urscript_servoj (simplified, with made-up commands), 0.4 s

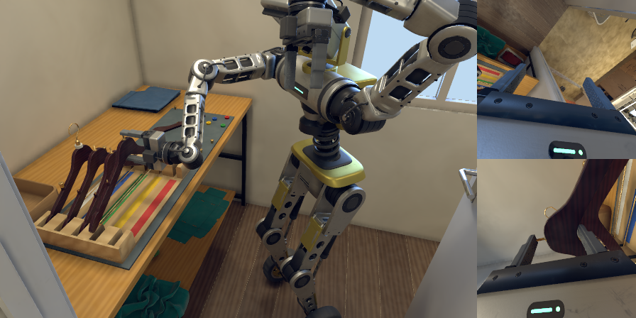R joints 94 -2 -127 71 27 -104 34, 621 -112 628, 77 -64 0, 0 0 -100, 78. L joints 4 142 39 100 129 -110 22, 302 305 930, 19 35 -92, 12 92 37, 110. Torso joints 441. Base. Camera 648 823 1166, -32 -77 -56, -92 39 0
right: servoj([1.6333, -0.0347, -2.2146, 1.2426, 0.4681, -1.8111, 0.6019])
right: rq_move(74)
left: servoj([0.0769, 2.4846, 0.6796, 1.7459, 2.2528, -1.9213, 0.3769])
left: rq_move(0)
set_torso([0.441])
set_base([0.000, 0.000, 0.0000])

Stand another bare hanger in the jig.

right: servoj([1.5708, -0.0033, -2.2216, 1.2677, 0.4132, -1.8243, 0.7199])
right: rq_move(97)
set_base([0.000, 0.000, 0.0001])
